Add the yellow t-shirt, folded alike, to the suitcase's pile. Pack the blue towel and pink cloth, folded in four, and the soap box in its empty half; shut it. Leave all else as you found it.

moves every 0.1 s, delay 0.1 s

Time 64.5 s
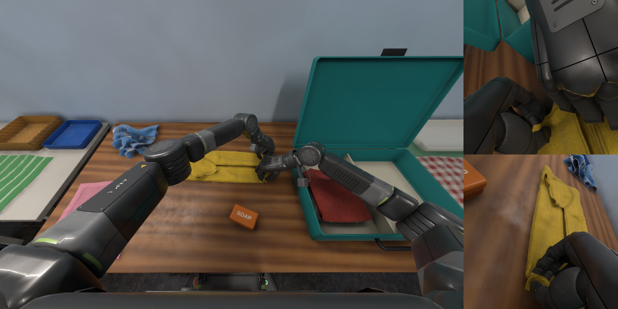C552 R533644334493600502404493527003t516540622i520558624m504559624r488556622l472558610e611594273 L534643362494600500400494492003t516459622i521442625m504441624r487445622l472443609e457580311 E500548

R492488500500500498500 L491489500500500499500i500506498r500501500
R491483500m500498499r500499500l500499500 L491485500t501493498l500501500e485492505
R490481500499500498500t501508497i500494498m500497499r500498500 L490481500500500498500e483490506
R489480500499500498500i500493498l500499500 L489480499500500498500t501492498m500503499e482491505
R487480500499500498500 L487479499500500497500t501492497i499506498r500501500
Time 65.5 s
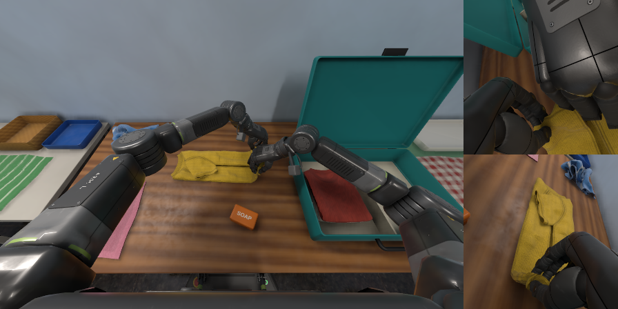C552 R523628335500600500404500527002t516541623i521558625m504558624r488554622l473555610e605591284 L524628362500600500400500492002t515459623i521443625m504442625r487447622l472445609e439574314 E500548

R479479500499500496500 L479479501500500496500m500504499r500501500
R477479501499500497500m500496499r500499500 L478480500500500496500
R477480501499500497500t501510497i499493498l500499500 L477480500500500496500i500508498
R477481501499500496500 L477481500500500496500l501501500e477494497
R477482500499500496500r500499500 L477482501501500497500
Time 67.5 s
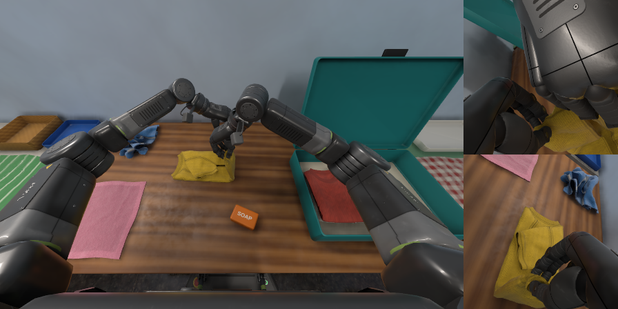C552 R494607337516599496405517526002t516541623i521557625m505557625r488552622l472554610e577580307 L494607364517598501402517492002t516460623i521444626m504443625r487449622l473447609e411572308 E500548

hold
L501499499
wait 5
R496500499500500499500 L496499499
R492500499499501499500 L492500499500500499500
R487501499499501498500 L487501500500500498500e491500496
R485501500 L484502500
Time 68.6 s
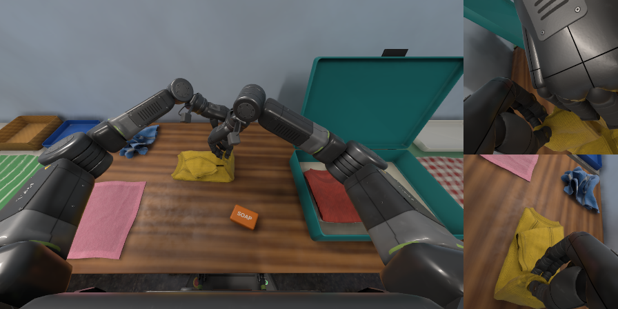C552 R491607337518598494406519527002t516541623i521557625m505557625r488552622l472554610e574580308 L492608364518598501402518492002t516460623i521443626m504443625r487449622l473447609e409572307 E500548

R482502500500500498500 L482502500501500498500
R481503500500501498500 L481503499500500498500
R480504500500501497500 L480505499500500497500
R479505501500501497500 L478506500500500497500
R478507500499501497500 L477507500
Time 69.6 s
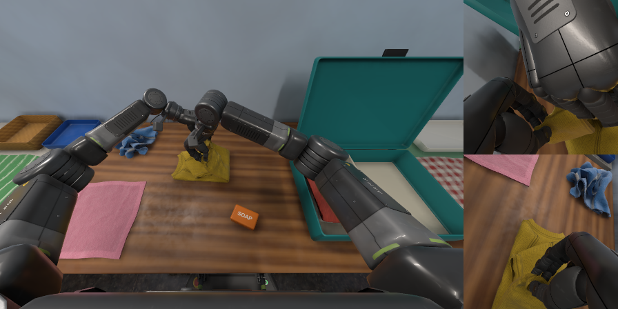C552 R470615338526596492408527529002t516541623i521557625m505557625r488552622l472554610e552579311 L470615365527596502404527492002t516460623i521443626m504443625r487449622l473447609e398578298 E500548

R477513500500501498500e477493501 L477513500501500498500
R478513501e478489502 L477514500500500498500
R479515500500500499500e479489501 L479515500500500498500t501489496i499508497
R480516500e479489501 L481516500500500498500
R481517500500500499500e479490499 L482517500500500498500
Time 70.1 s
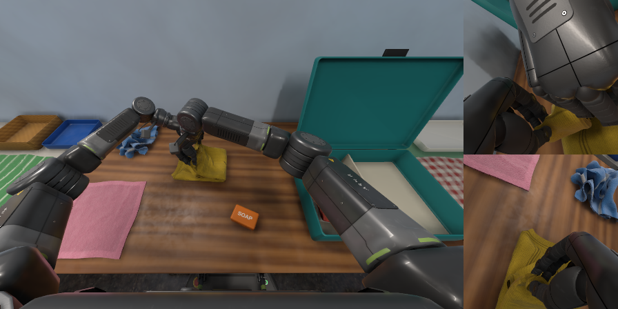C552 R459622339528596491409530529002t516541623i521557625m505557625r488552622l472554610e542574311 L460622366530595503405531492001t515459623i521443626m504443625r487449622l473447609e395581295 E500548

R482517500e479491498 L482517500i500509497
R484516500500501500500e480492498 L484516500500500498500
R486515500500501500500e481494497 L486516500
R488514500e482498496 L488515500
R489512500 L490512500501500499500
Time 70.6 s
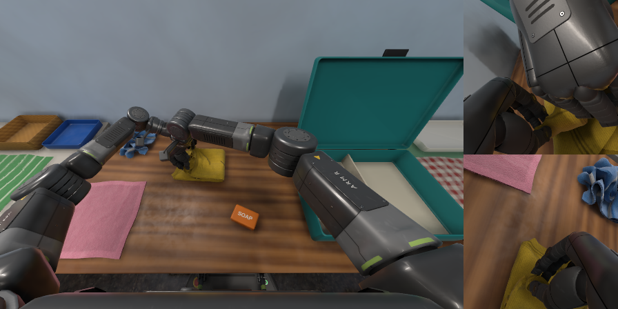C552 R452630339529595490410531530002t516541623i521557625m505557625r488552622l472554610e533571310 L452631367533594502406533492001t516459623i521443626m504443625r487449622l473447609e396585293 E500548

R491512500 L492511499
R492509499 L493509499
R496505499 L496505499
hold
hold
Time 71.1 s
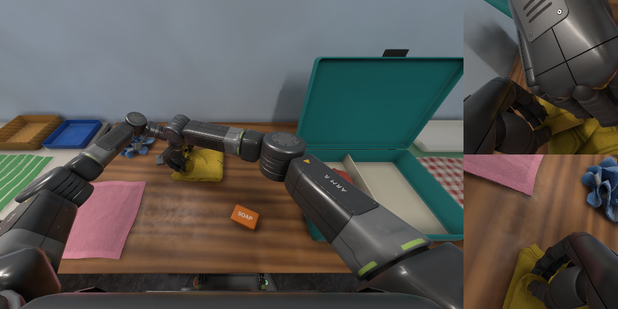C552 R448634339529595490410531530002t516541623i521557625m505557625r488552622l472554610e528573309 L449635367534594503406534493001t516459623i521443626m504443625r487449622l473447609e396586293 E500548

R501499499
hold
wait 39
R500499499t501510496 L500499499500500501500t501490497i499508497
R499500499500500501500t500505498i499495498m500498499r500502500l500503500 L499500500500500502500t500495498i499505498m501502499r500498500l500497500
R498501499501500502500t500497500i500501500m499502500r500507500l499507500 L498500500500500503500t500503500i500499499m500498500r500492500l499493500
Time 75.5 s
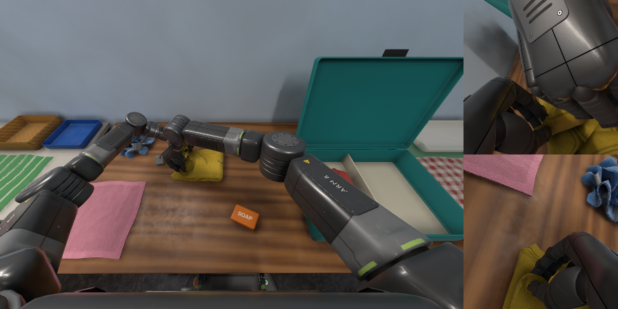C552 R448635339529595490410531530002t516540623i521557625m505557625r488552622l472554610e528573308 L449635367533594503406533492001t516459623i521443626m504443625r487449622l473447609e396586293 E500548

R498501499501500503500t499494501i500503500r500508500l499508500 L498500499500500503500t499506501i500498500m500498500l499492500
R498501499501500503500t499489501i500507500m500506500r500508500l499509500 L498500499500500503500t500511501i500492500m500494500r500492500l499491500
R498500498501500503500t500493501i500504500m500503500r500504500l501504500 L497500499500500503500t500507501i500496500m500497500r500496500l501496500
R497500498501500503500t500493500i500505500m500506500r500506500l501506500 L497500499500500504500t500507500i500494500m500494500r500493500l501494500
R497500498501500503500t500498500i500502500m500502500r500503500l501503500 L496500499500500504500t500502500i500498500m500498500r500496500l501497500
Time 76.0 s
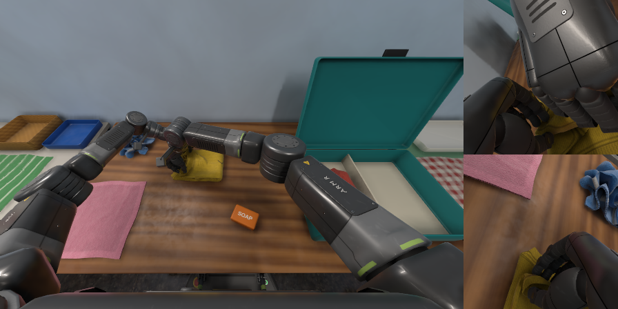C552 R446636339525597492408526530017t515530624i521563625m504563625r488562622l472564610e529574308 L447636367529596503405529492017t515469624i521438625m504438625r487438622l472436609e396585293 E500548

R496500499501500503500t500496500i500504500m500504500r500505500l500505500 L496500499499500504500t500504500i500496500m500496500r500495500l500495500
R495500499501500503500t500498500 L495500499499500504500t500502500
R494500499501500504500t500497500i500503500m500504500r500504500l500504500 L495500499500500504500t500504500i500496500m500496500r500496500l500496500
R494500498502500505500i500502500 L494500499500500505500t500502500r500498500e497493502
R493500498502500505500t500497500i500502500m500502500r500502500l500502500 L493499499500500505500t500503500i500497500m500497500r500498500l500497500
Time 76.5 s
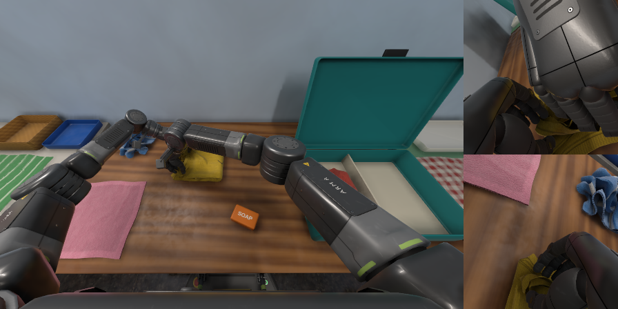C552 R443636339519598494407520531028t515526624i521568625m504569625r488569622l472571610e529576308 L444637367521598502403521492028t515475624i521432625m504431625r487431622l472429609e395583293 E500548

R493499498502500505500t500497500i500503500m500502500r500502500l500502500 L493499499500500505500t500503500i500498500m500498500r500498500
R493499499502500505500i500502500 L493499499500500505500l500498500
R493499498502500505500i500502500m500502500r500502500l500502500 L493499499499500505500i500499500m500499500r500498500
R493499498501500505500r500501500 L492498499499500505500i500499500m500499500
R492498498501500505500t500499500 L491498499499500505500t500501500i500499500m500499500l500499500
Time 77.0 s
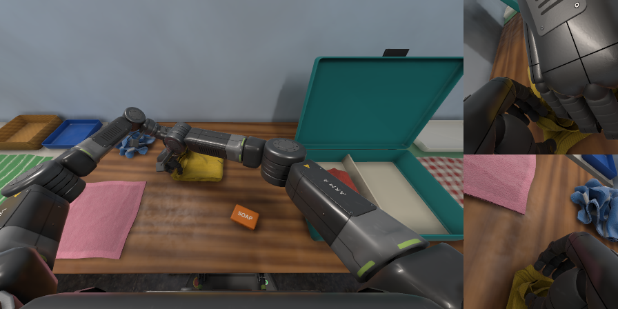C552 R439636339512599496406512531033t515523624i521571625m504571625r488572622l472574610e530578308 L440637367514599501401514492033t515477624i521429625m504429625r487428622l472427609e394581294 E500548

R491497499502500505500 L491497499500500506500
R491497498502500505500t500499500i500501500m500501500r500501500 L491497499500500506500t500501500i500499500m500499500r500499500l500499500
R493496498502500505500 L492496499500500505500
R495496498501500505500t501498500i500501500r500501500l500501500 L494495499500500504500t500501500i500499500m500499500r500499500l500499500
R498495498 L497494499500500503500
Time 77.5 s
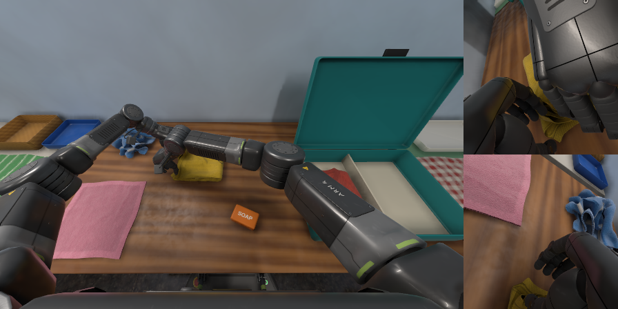C552 R435636339503600499405504532035t514522624i521572625m504572625r487573622l472574610e530579307 L435636367506600501400506492035t515478624i521428625m504428625r487427622l472426609e393578294 E500548

R500493498501500502500i500501500m500501500r500501500l500502500 L500492499500500503500t500502500i500499500m500498500r500499500l500498500
R501489497t500499500 L501489499i500499500m500499500
R502484496t500498500i500502500m500502500r500502500l500502500 L502484499500500502500t500502500i500498500m500498500r500498500l500498500
R503480495e505489505 L502480498
R503476494500500501500t500498500i500502500m500502500r500502500l500502500e506487506 L502476498500500501500t501502500i500498500m500498500r500498500l500498500
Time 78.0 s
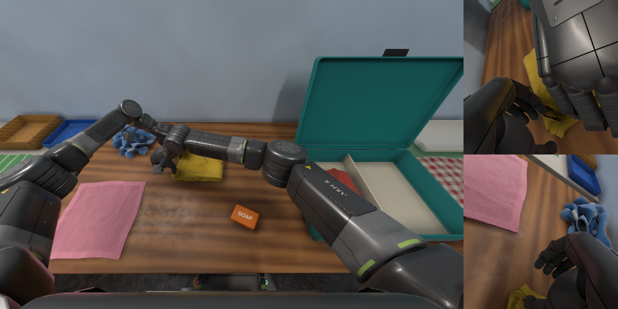C552 R434630338501600500405501532040t515519624i521574625m504574625r487575622l472577610e532577308 L435630367501600501400501492040t514480624i521426625m504425625r487425622l472423609e391576294 E500548

R504474493 L501473498500500501500
R505470493t500498500i500502500m500502500r500502500l501502500 L501470498t500502500i500498500m500498500r500498500l500498500
R508468492e509477509 L502468498
R509467492e511472509 L503468498
R514476492500501500500e515479508 L504478497499500501500
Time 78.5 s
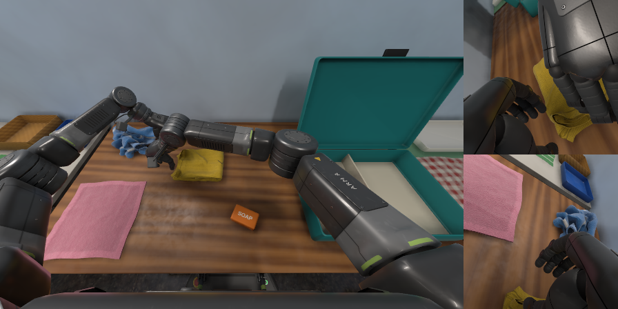C552 R436618335500600500405500532044t515517624i521577625m504577625r487577622l473579610e537568312 L435618366501600501400501492044t515482624i521424625m504423625r487423622l472421609e389570294 E500548

R519485491 L506490497t500501500
R525491490500501500500 L508499497
R528490490500501500500 L509499497i500499500m500499500r500499500l500499500
R532489489500502500500 L510499496501501501500
R536488487500502500500 L511500495t500501500e500498500
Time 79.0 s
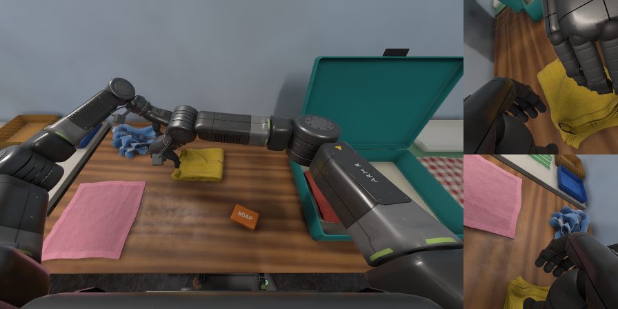C552 R446611331500600500406500533045t515517624i521577625m504577625r487577622l473579610e550565314 L438614365500600500400500492046t515483624i521423625m504423625r487422622l472420609e389569294 E500548

R540487486500503500500 L512500495
R542486486500503500500 L513499495i500499500r500499500
R545487487499504500500 L514499495500501501500
R547487488499504500500e543491495 L515500495t500501500m500499500l500499500
R549488491499504499500 L515500495
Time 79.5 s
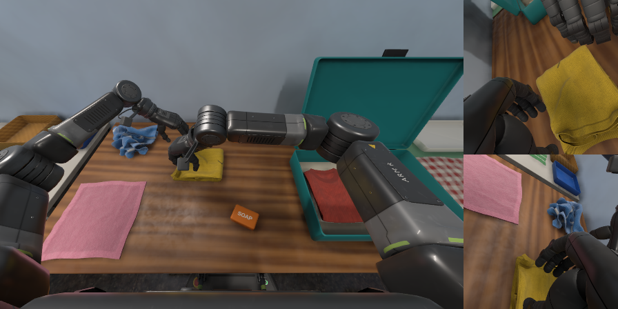C552 R468605324499600500408499539045t515517624i521577625m504577625r487577622l473579610e570563314 L444615363498600500400498494047t515484624i521422625m504422625r487421622l472420609e390569295 E500548

R551488492500505499500 L516500494t500501500i500499500r500499500
R552488495500505499500 L516500494500500501500
R553489497500506500500 L517500494500501501500t500501500i500499500m500499500l501499500
R554489499499506500500 L517500494500501501500
R554490499499507500500 L518500494500501501500t500501500i500499500r500499500l500499500
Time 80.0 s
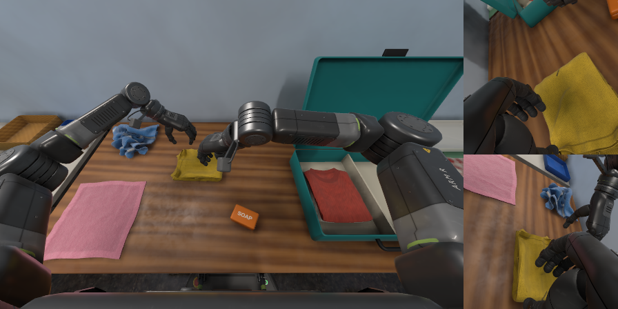C552 R492600322499600500412499547045t515517624i521577625m504577625r487577622l473579610e593560305 L451616361497600500400497495050t515485624i521421625m504421625r487421622l473418609e391570296 E500548

R553489499500507500500e546491471 L517500494
R552490499500508499500 L517499494500501501500t500501500i500499500m500499500r500499500l500499500
R551490499500508499500 L516499493
R549492499499509500500 L516500494500501501500t500501500i500499500r500499500l500499500
R548492499500509500500 L515500494
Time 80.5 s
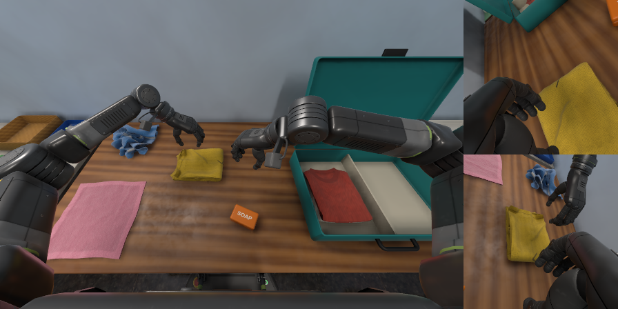C552 R515596322500600500418499557045t515517624i521577625m504577625r487577622l473579610e613557290 L458616359496600500400496496051t515486624i521420625m504420625r487420622l472417609e393571298 E500548

R546493499500509500500 L514500495t500501500i500499500m500499500l500499500e504497504
R543494499500508499500 L513500495500500501500
R539495499499508499500 L513500495t500501500r500499500
R536495499500508500500 L512500495500501501500
R534495499500508500500 L510500496
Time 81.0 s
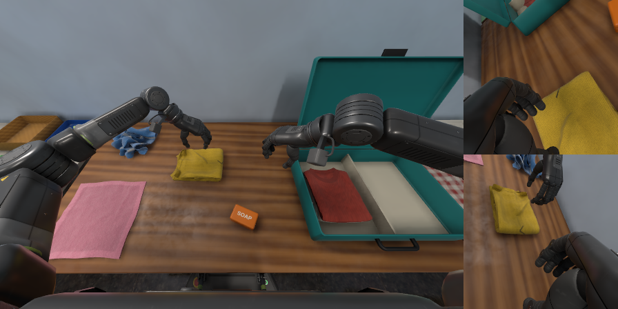C552 R537593322500600500428500570045t515517624i521577625m504577625r487577622l473579610e626555272 L465617356494600500400494497053t515487624i521419625m504419625r487418622l472416609e395570300 E500548

R530497499500507500500 L509500496
R526497499500506499500 L508499496
R522498499500505499500 L507499496
R519498499500505500500 L506499497
R512498499
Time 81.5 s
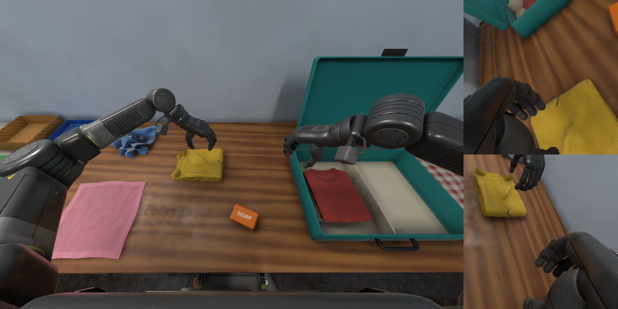C552 R549592322500600500435500576045t515517624i521577625m504577625r487577622l473579610e631554260 L469617355493600500400493497053t515487624i521419625m504419625r487418622l472416609e396571301 E500548

hold
hold
hold
hold
L500499499500500501500
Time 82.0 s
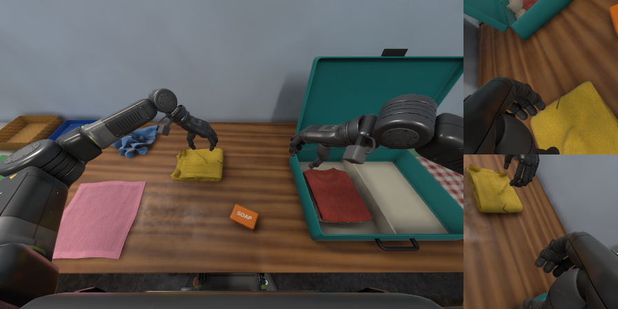C552 R551592322499600500437500577045t515517624i521577625m504577625r487577622l473579610e631554259 L469617355494600500400494497053t515487624i521419625m504419625r487418622l472416609e396571301 E500548

L502500499
L506501498500501502500
L510502497500501504500r500501500l500501500
L513503496500501505500
L515505496500501506500t500499500i500501500m500501500
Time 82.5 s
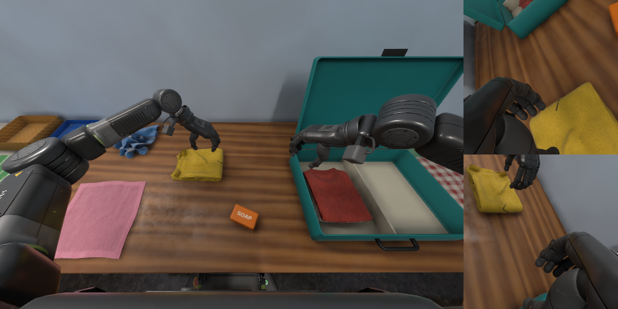C552 R551592322499600500437500577045t515517624i521577625m504577625r487577622l473579610e631554259 L473618354489599500401489498054t515487624i521419625m504419625r487419622l472417609e400570303 E500548

L516506496500501506500
L517508496500501507500t501497500r500501500l500501500
L517510495500501507500t501492500i500504500m500502500
L516512495500501507500t500498500i500501500m500501500r500502500l500501500
R499499499 L514513495500501507500t500501500
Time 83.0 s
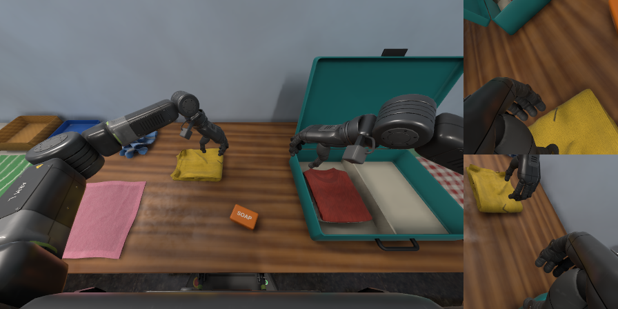C552 R551592322499600500437500577045t515517624i521577625m504577625r487577622l473579610e631554259 L480623352477597500403477500046t515482624i521422625m504421625r487420622l472418610e408571307 E500548

L512514497500501507500i500499500m500501500l500501500
L509516497500501507500
L507516498500500506500i500501500
L504517498501500506500e511501504
L502516498501500505500
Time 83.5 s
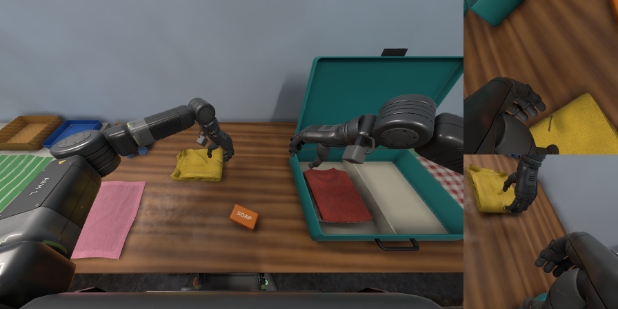C552 R551592322499600500437500577045t515517624i521577625m504577625r487577622l473579610e631554259 L484631352467594500406467501048t515485624i521422625m504422625r487421622l472419609e415572310 E500548

L500517499501501505500
L499517499500500504500
L498517499500500503500
L498514499500500502500
L498512499500500502500
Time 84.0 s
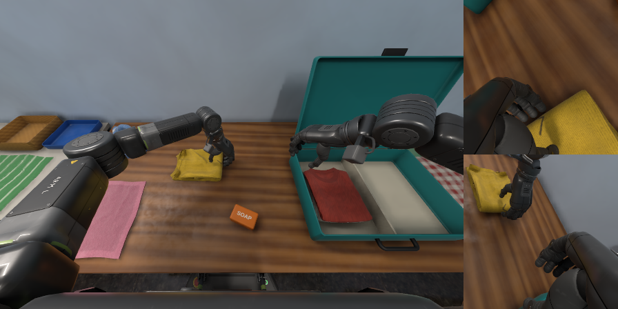C552 R551592322499600500437500577045t515517624i521577625m504577625r487577622l473579610e631554259 L484639351460592500408460501048t515485624i521422625m504422625r487421622l472419609e418574310 E500548

L498508499
hold
Lt500498500i500501500m500501500r500505500l500504500
L497501500t500492500i500504500m500502500r500506500l500506500
L496501500t501487498i500506499m500504499
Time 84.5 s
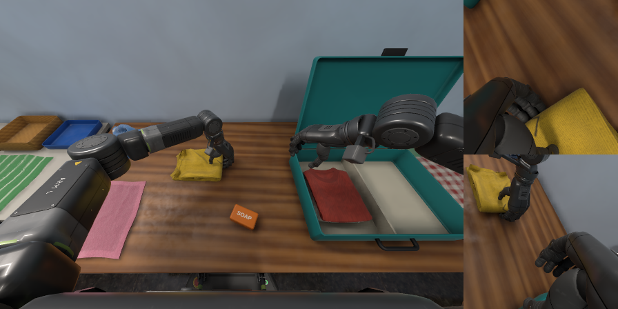C552 R551592322499600500437499577045t515517624i521577625m504577625r487577622l473579610e631554259 L484641351459591500409459501044t515482624i521424625m504423625r487425622l472423610e419575310 E500548

L496501499t501484497i500509499m500505499r500504500l500504500
L497500499t501486497i500508499m500506499r500504500l500504500
L497500499t500490498i500507499m500506499r500505500l500505500
L497500499t500493499i500506499m500505500r500505500l500505500
L496500499t500495499i500505499m500505500r500505500l500505500
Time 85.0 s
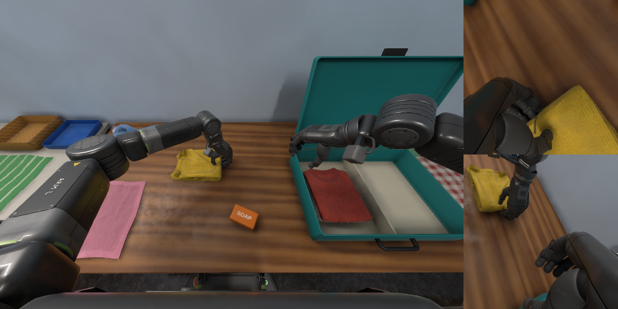C552 R551592322499600500437500577045t515517624i521577625m504577625r487577622l473579610e631554259 L482642351459591500409459501016t516464621i521435624m504431624r487432622l472430610e418576310 E500548

Lt500495499i500505500m500504500r500504500l500504500
L496500500m500504500r500504500l500504500
Lt501495499i499504500m500503500r500504500l501503500
L496501499t501495499i499504499m500503500l501503500
L496501499t501495499i500505499m500503500r500503500l500503500
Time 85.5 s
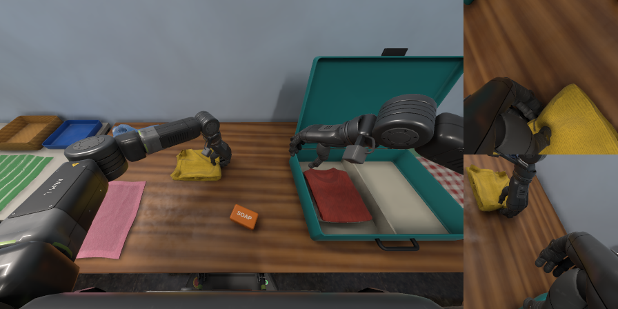C552 R551592322499600500437500577045t515517624i521577625m504577625r487577622l473579610e631554259 L481642352459591500409459501007t516460621i520439624m504437624r487438622l473436610e417576310 E500548

L496501499t500494499i500505499m500503500r500503500l500503500
L496500499i500505499m501503500
L496501499t500493498i500506498m501503499r500503500l500502500
Lm500503499l500502500
Li500507498m500503499r500502500
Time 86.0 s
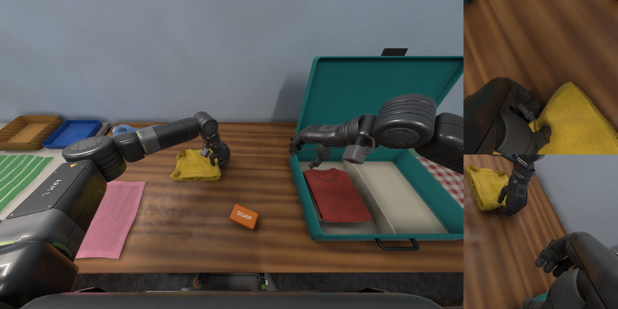C552 R551592322499600500437499577045t515517624i521577625m504577625r487577622l473579610e631554259 L480643352460591500409460501004t516459621i521440624m504440624r487442622l472440610e416576309 E500548

Lt501493498
Ll500501500
Lt500492497r500501500
Li499507498m500502500r500502500l500501500
L498501499
hold
Li500508498l500501500
Lt501492497m500502499
Lt501491497
Lr500501500
Lm500502500
hold
Li500508497l500501500
Lm500502499
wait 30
L497496499
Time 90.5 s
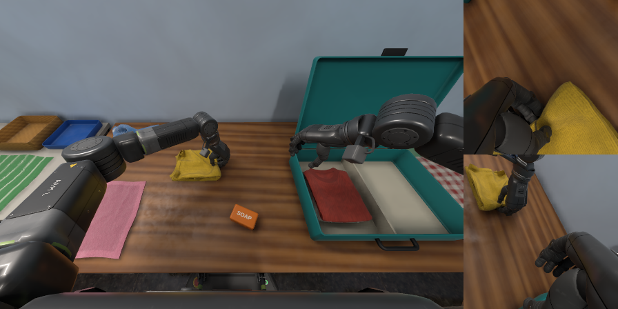C552 R551592322499600500437499577045t515517624i521577625m504577625r487577622l473579610e631554259 L480643352460591500409460501003t516459622i521441625m504442624r487444622l472443610e416576309 E500548

L495491499
L494486500
L494483500
L494480499500500499500
L494479498
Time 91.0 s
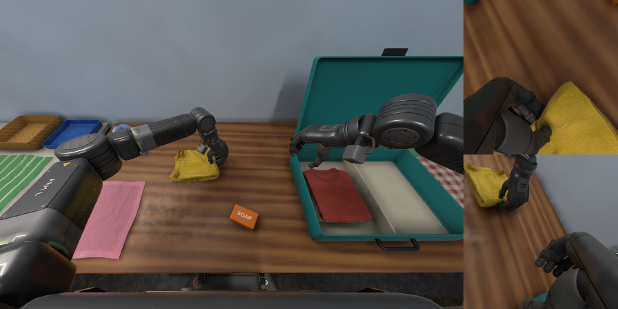C552 R551592322499600500437500577045t515517624i521577625m504577625r487577622l473579610e631554259 L477636351460592500408460501003t516459622i521441625m504442624r487445622l472443609e414573309 E500548

L493478499500500499500e491487500
L491477499500500499500
L490476499500500498500
L489475499
L487476500500500497500
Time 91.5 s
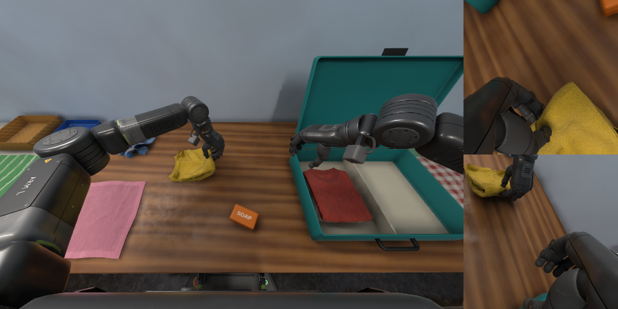C552 R551592322499600500437500577045t515517624i521577625m504577625r487577622l473579610e631554259 L474626351462592501408462501003t516459622i521441625m504442624r487445622l472443609e408568308 E500548

L486476499500500497500
L485477499500500496500
L484478499500500496500
L481478500500500495500
L480478499500500494500
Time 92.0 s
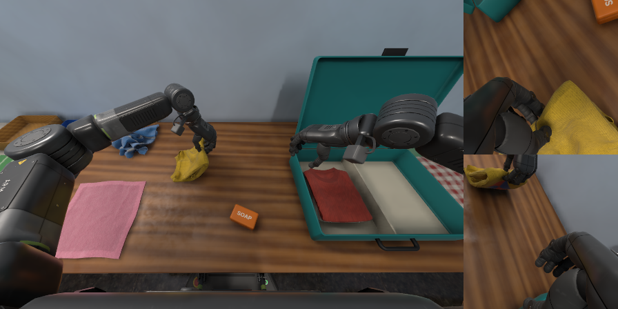C552 R551592322499600500437499577045t515517624i521577625m504577625r487577622l473579610e631554259 L467615352468595501405468501002t516459622i521441625m504442624r487445622l472443610e401564305 E500548

L480477499500500493500
L480478499500500493500
L480478500499500493500
L481478499499500493500e484492489
L482477499500500494500
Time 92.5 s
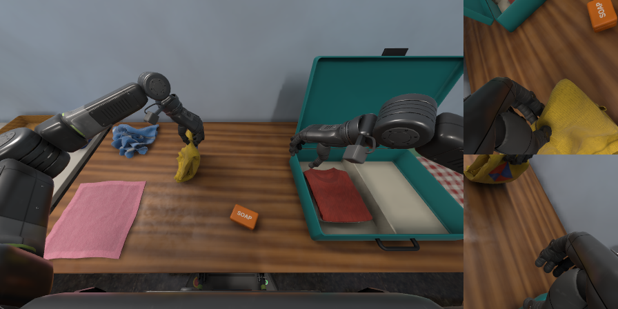C552 R551592322499600500437500577045t515517624i521577625m504577625r487577622l473579610e631554259 L458605352479598500402479501002t517459622i522441625m504442624r487445622l472443609e392562300 E500548

L483477499500500494500
L485478499500499494500
L485478499500498495500
L487478499500498495500
L488479498500498495500
